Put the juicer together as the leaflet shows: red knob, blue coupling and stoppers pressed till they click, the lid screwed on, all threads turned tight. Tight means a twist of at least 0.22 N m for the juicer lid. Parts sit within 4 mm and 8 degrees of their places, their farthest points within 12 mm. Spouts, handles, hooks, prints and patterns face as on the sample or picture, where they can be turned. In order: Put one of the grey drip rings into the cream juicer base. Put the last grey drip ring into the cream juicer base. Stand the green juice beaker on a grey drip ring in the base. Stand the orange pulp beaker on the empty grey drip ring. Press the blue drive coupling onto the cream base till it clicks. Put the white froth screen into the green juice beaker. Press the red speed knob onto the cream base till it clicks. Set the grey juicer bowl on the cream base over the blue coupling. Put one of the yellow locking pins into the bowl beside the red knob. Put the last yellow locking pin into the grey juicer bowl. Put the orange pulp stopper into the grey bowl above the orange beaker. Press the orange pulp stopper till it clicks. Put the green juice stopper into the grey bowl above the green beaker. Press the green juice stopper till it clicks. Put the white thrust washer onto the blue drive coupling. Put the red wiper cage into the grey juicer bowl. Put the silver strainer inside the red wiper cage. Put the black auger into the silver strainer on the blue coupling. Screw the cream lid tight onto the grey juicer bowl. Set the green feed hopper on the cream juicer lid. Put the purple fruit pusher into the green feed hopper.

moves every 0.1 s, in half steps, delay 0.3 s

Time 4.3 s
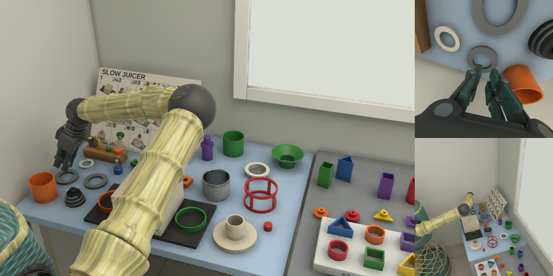C532 R373712557458590511473500404019e486621479

hold
hold
R495512505
R490522509
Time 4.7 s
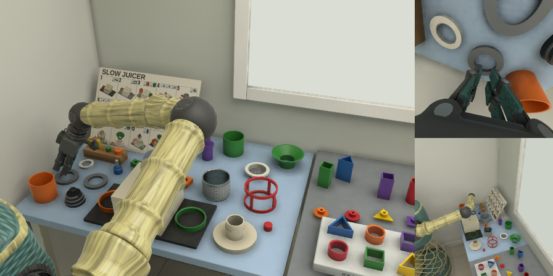C532 R371716559454588508484500401019e487631482

R485528508
R487524505
R492516502
R496508499500500500515
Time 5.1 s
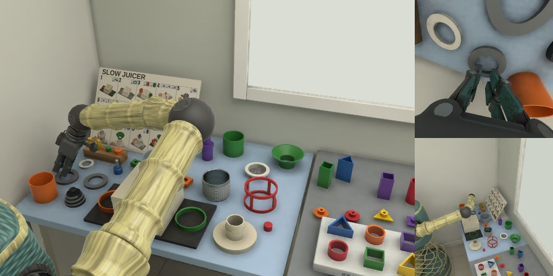C532 R370719560454588508483500401019e486632483

hold
hold
hold
hold
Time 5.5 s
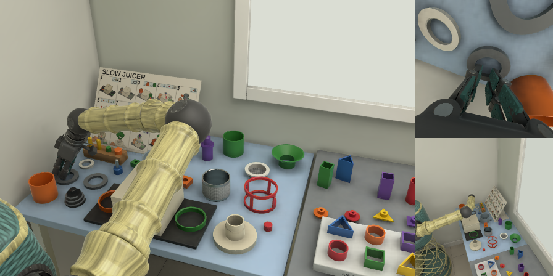C532 R368723561454588508483500401023e483634484

hold
R504482499500498500500
R509468494500494500500
R522462480500482500500e532504488
R535468468500470500500
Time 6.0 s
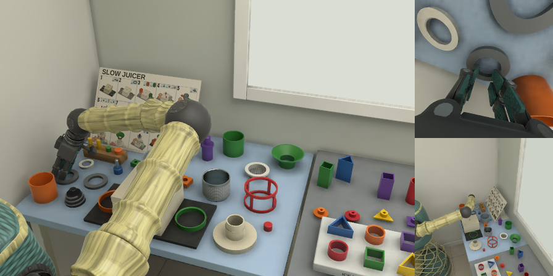C532 R368723560454588508483500401032e483634484

R544472464499462502500
R546472463498460500500
R546474461500460500500
R545474459500462500500
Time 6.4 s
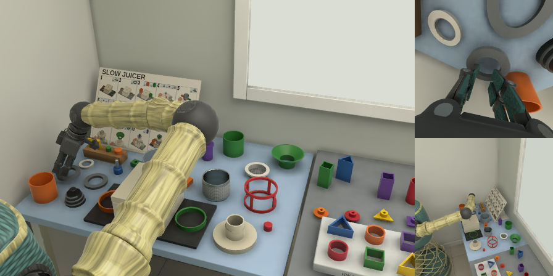C532 R372716557453588502496501400032e489634482

R547478459498462500500e535516485
R548480461498460500500e533518485
R547486459498460500500e530514486
R549488457500460500500e529508484
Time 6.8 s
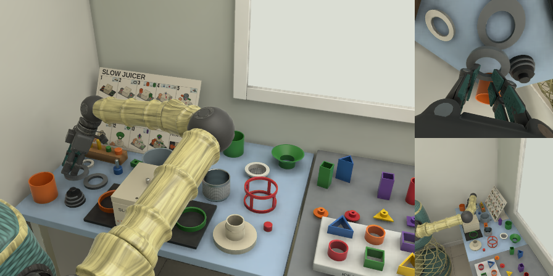C532 R382710548454588489524501403032e498637478

R551494458500462498500e527508485
R551498458498462499500
R549502459498460500500
R549506459500460500500
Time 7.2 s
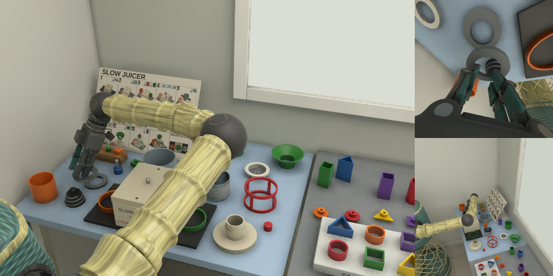C532 R393707539459588477551501414032e506639474

R551510458500462498500e523512486
R549514459498462499500
R547518459498460500500
R548518461500460500500
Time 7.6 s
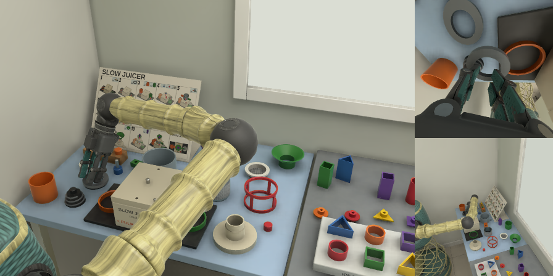C532 R404707530467588466573501432032e511641471

R541516467500466498500
R533514475500474498500e513512493
R517508485e507508496
R505504495500496500500e502504500
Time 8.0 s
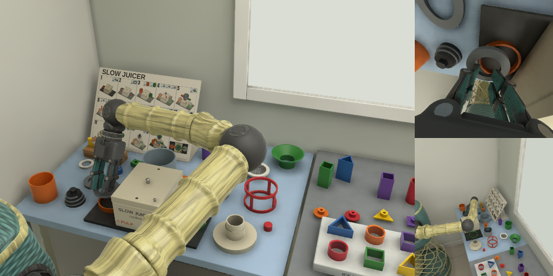C532 R414710521478588458590501456032e516643468

hold
hold
hold
hold
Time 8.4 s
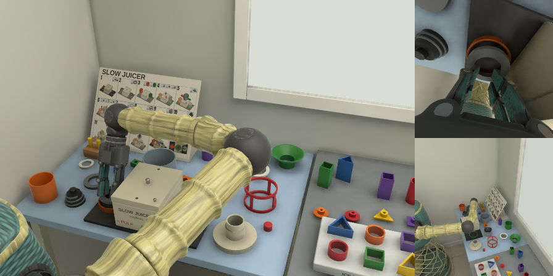C532 R419712518484588456594500466032e518644466

R498508500
R498516499
R500522498
R500522500
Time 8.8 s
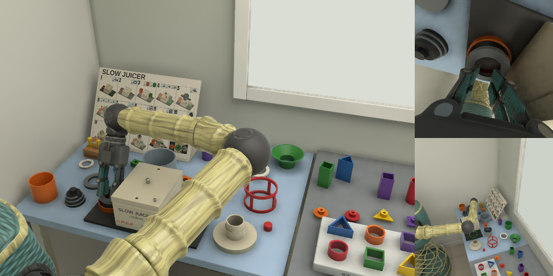C532 R418713518484588456594500466032e518645467

R500522500
R498520500
R500512500
R500504500
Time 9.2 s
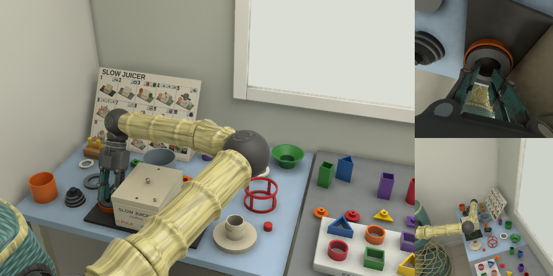C532 R418717518484588456594500466032e518646467

hold
hold
R500498500500500500490
R500498500500500500490
R500500500500500500490
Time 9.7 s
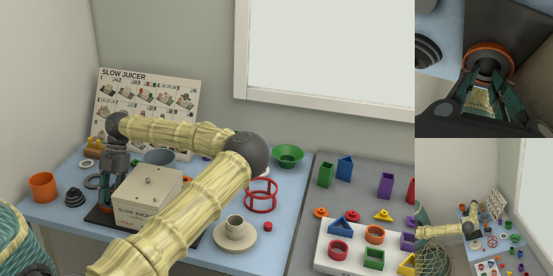C532 R418720518484588456594500466032e518647467

R500500500500500500495
hold
hold
hold
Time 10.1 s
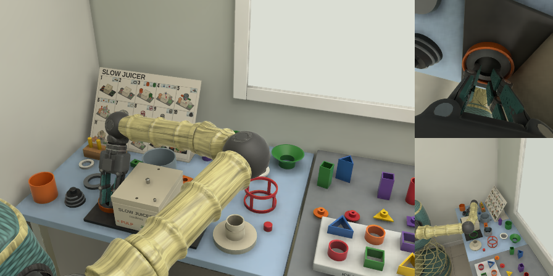C532 R418720518484588456594500466024e518647467

hold
R498486500
R497472503e498494500
R487460522500502500500
R474460544500506500500
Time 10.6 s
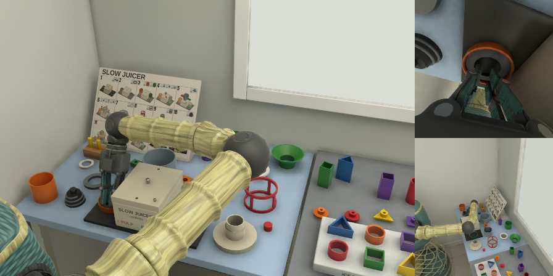C532 R418719518484588456594500466018e518647467

R461474564500510500500
R453496576500512498500e441508542
R452512580500512500500
R450520581500512500500
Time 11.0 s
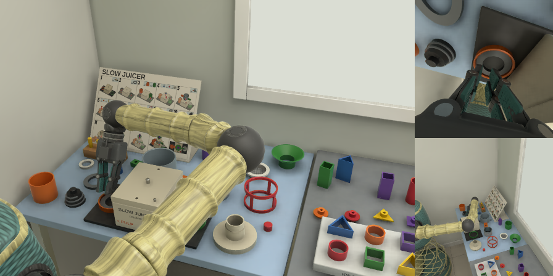C532 R415711524483588457593501464018e515644469

R452520578500512500500
R455520573502512500500
R467516556502510500500e449518527
R478510535e470516514
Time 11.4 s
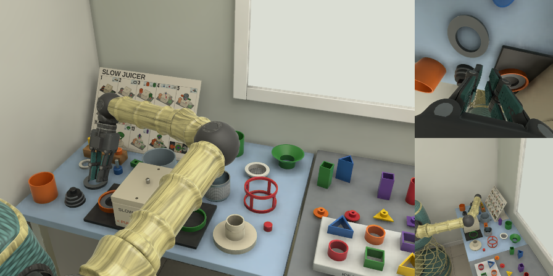C532 R405714542479588457590500455018e501647479

R490506517
R497502505502502500500
hold
hold
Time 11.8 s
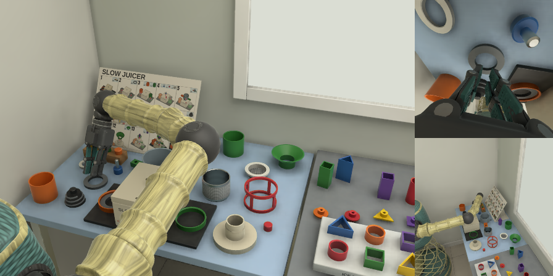C532 R398716552477588458587500451018e489650485

R497512497
R494524491
R493530487
R493526487
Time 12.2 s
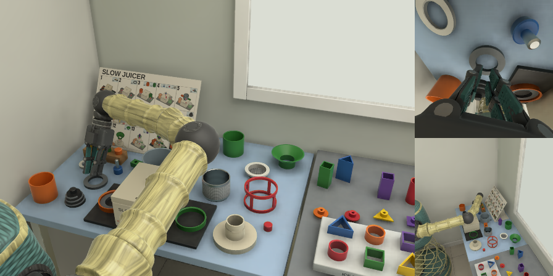C532 R398717552477588459587500450018e489650485

R496516491
R499508496500500500515
R500502500
hold
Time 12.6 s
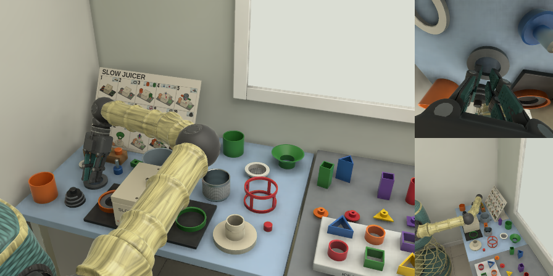C532 R397722550477588459587500450018e489652485

hold
hold
hold
R500482500
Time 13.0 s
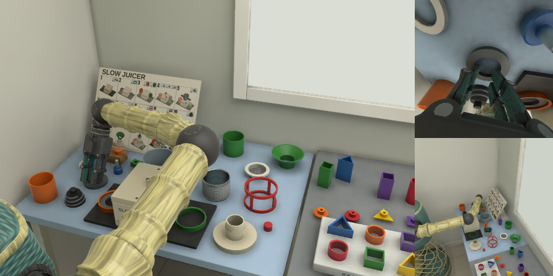C532 R397723550477588459587500450031e489653485

R501460498e505486497
R509430494500502500500
R521410486500506500500
R541408475500510500500e553448466
R557418463500516500500e573458454
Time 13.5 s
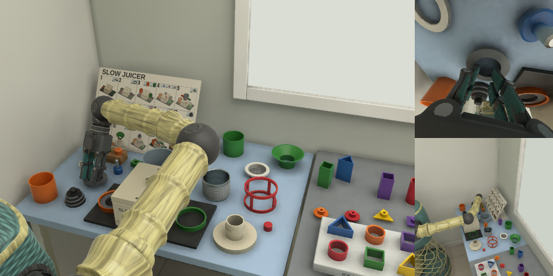C532 R397719550477588459587500450031e490651485

R568426458500518500500e581462446
R570426457498518500500
R569428455498518500500
R571432455498518500500
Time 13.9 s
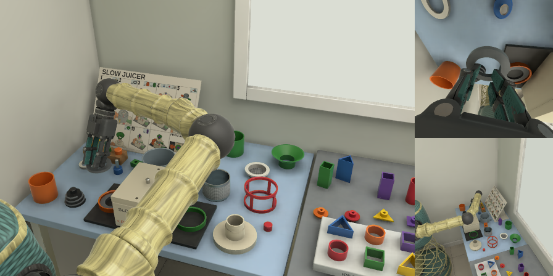C532 R405701545474589462582500443031e500641478

R576438452498520500500e577474429
R582448448498520500500
R585460445500518500500
R587468445500518500500e575488413
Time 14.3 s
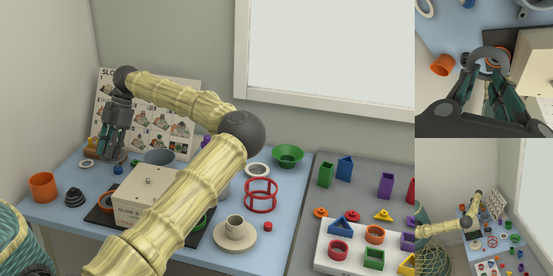C532 R420685535468588466574500433031e517632465

R589478444498520500500e574498409
R593490443498520500500e571508407
R593496443498518500500e566510405
R592502441498518499500e560510404
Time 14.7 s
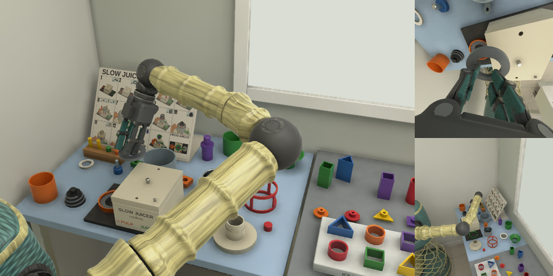C532 R438676523464588471563501423031e534628446

R590510442498520499500e558520403
R587520445500520500500
R578544451500522500500
R566566458500524498500
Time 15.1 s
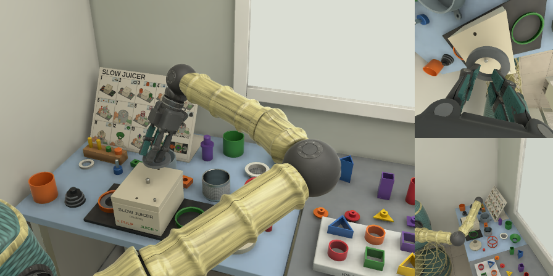C532 R458675511459588476551500414031e548629425

R543588473498522499500e528540441
R523600486500522500500e520548464
R509606494500520500500
R501600498500518500500
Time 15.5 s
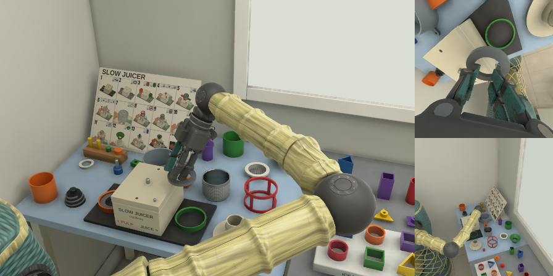C532 R475684500456588484536501407031e559636405

R498578499500514498500
R498550500500508498500
R498524500502504500500
hold
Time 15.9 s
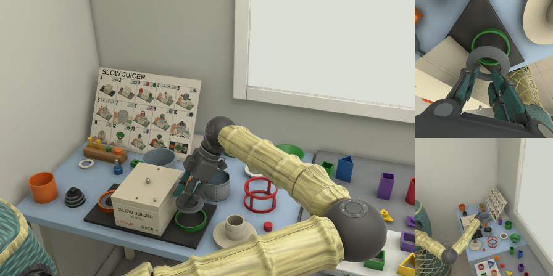C532 R478706498453588490522500402031e562645399

hold
hold
hold
hold
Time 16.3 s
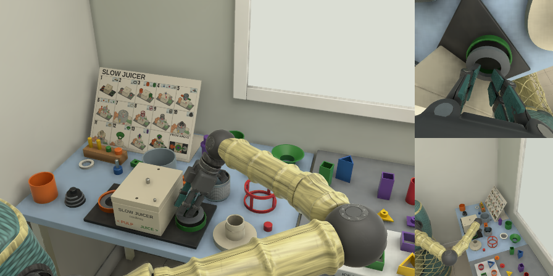C532 R478713498453588492517500402031e563647399

R499498502
hold
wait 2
R500506498
R501516498e501510498
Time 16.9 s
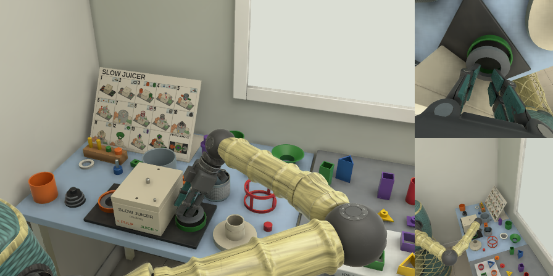C532 R478713499453588492518500402031e562646399

R501522498e500516502
R500522500
R498522500
R498520499
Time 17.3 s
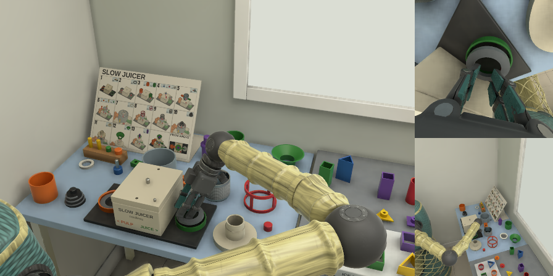C532 R478715498453588492517500402031e563647399

hold
R500502500
hold
R498500500
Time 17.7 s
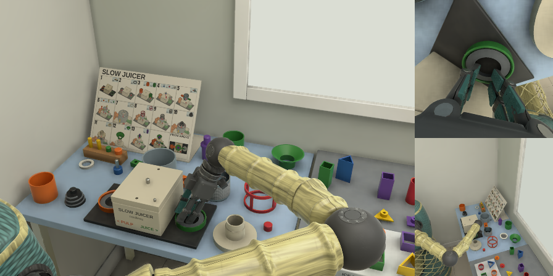C532 R478720498453588492518500402031e563649399

R498500500500500500490
R498500500500500500490
R500498500500500500490
R500498500500500500495
hold
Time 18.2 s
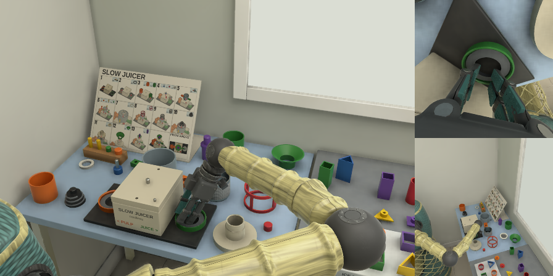C532 R478720498453588492518500402029e563650399

hold
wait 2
R498482500
R498458500
R498426500
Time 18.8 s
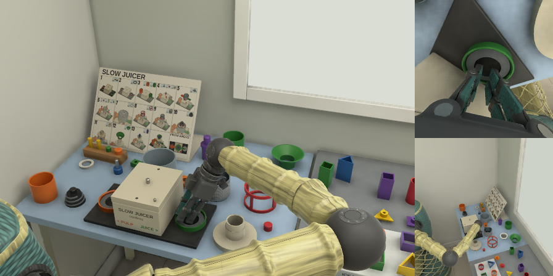C532 R478720498453588492518500402018e563649399

R501404504500500498504e497472497
R508402523499504496500
R518416547500506494509
R529448575501510489500
